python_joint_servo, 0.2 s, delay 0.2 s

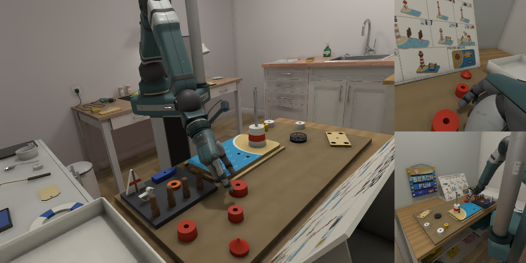R joints -43 43 107 -16 44, 497 450 916, -8 49 -87, 99 16 0, 38, tips 15 10 125, 15 83 126, 6 44 75. Torso joints 670. Base. Camera 1003 603 1239, -86 -39 -34, -37 92 -12
arm.servo_j([-0.746, 0.748, 1.869, -0.283, 0.761])
arm.gripper.move(0.038)
arm.move_thumb(0.015, 0.010, 0.125)
arm.move_index(0.015, 0.083, 0.126)
arm.move_middle(0.006, 0.044, 0.075)
torso.move(0.670)
base.move(0.000, 0.000, 0.000)

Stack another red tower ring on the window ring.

arm.servo_j([-0.763, 0.816, 1.825, -0.308, 0.764])
arm.move_thumb(0.016, 0.010, 0.124)
arm.move_index(0.015, 0.083, 0.125)
arm.move_middle(0.007, 0.044, 0.075)
